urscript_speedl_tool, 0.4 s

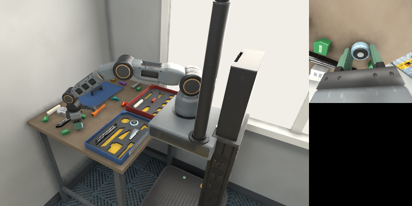R -421 763 936, 1 100 0, 35 -1 -94, 47. Base. Camera 1606, 1 55 84, 100 -1 0

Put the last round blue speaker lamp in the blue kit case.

speedl(in_tool([0.000, 0.000, -0.023, 0.00, 0.00, 0.01]), a=5)
rq_move(156)
set_base([0.000, 0.000, 0.000])
